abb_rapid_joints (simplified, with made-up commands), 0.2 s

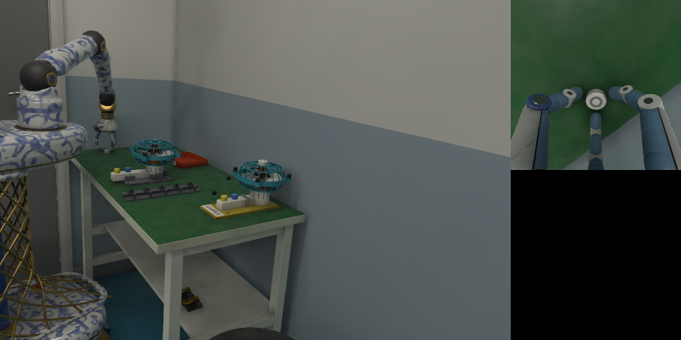R joints -21 62 13 84 -19 36 -37, 518 265 18, 0 1 -100, 17 99 1, 46, tips 0 -31 146, 27 15 146, -27 15 146. Torso joints 571. Base. Camera -667 -1376 509, 81 53 -27, 57 -82 9
MoveAbsJ [-21.1,61.7,13.2,83.9,-19.4,36.4,-37.0], v10, fine, tool0;
g_MoveTo 45.9;
Set_thumb [0.0,-31.2,146.4];
Set_index [26.9,15.2,146.4];
Set_middle [-26.7,15.3,146.1];
Set_torso [570.5];
Set_base [0.0,0.0,0.0];

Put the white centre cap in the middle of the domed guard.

MoveAbsJ [-21.1,62.0,13.2,83.9,-19.5,36.1,-37.0], v20, fine, tool0;
g_MoveTo 46.1;
Set_thumb [0.0,-31.2,146.0];
Set_index [27.0,15.2,146.4];
Set_middle [-27.0,15.7,145.9];
Set_base [0.1,0.0,0.0];
